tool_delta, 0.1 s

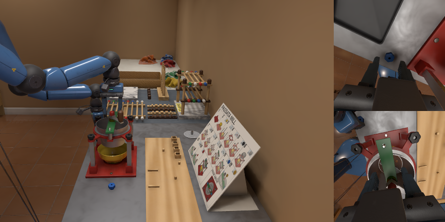R -220 441 1068, 0 100 0, 100 0 9, 55. L -329 626 1218, 0 100 0, 37 0 -93, 46. Base. Camera 683, 2 37 93, 100 -4 0

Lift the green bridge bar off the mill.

R499500513500500500497 L500500500 B500500500
